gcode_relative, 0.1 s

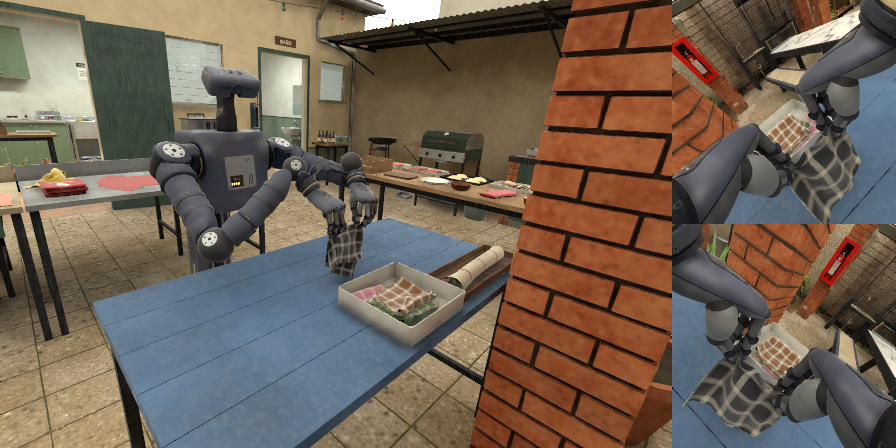R 530 29 180, 12 15 -98, 99 10 13, 0, tips 16 36 125, 22 49 125, 3 52 124, -13 47 122, -28 49 109. L 543 123 181, 6 -18 -98, -91 40 -13, 0, tips 16 -39 124, 22 -52 126, 4 -51 124, -13 -47 122, -28 -49 109. Base. Camera 1106 -750 529, -56 76 -32, 79 61 4

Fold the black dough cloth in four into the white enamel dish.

T1 G91 G1 X2.6 Y0.4 Z-0.5
T2 G91 G1 X3.0 Y0.0 Z-0.4
